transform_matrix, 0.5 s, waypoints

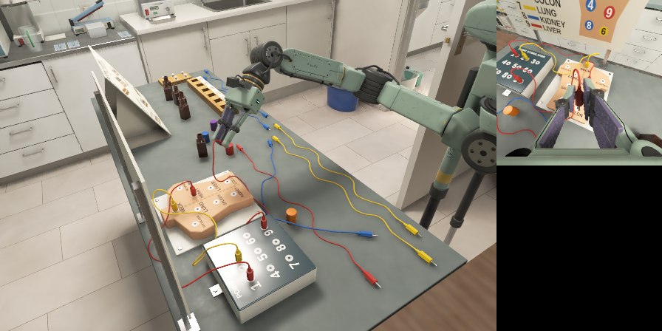R 772 -371 172, 72 28 -63, 37 -93 1, 13. Base. Camera 1032 283 611, -35 -71 -60, -87 49 -7
matrix: 0.583 0.371 0.723 0.772 0.244 -0.929 0.279 -0.371 0.775 0.014 -0.632 0.172; gripper: 0.013
base: 0.000 0.000 0.000

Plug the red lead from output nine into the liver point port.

matrix: 0.375 0.159 0.913 0.832 0.083 -0.987 0.137 -0.367 0.923 0.024 -0.383 0.124; gripper: 0.011
